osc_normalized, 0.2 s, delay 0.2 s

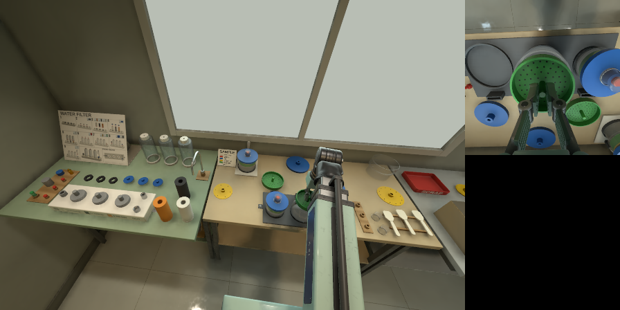R 535 -88 138, 0 0 -100, 0 100 0, 11. Base. Camera 38 181 801, 73 9 -67, 13 -99 0

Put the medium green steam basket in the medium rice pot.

[0.001, 0.000, -0.082, 0.000, 0.000, 0.000, 0.88, 0.000, 0.000, 0.000]
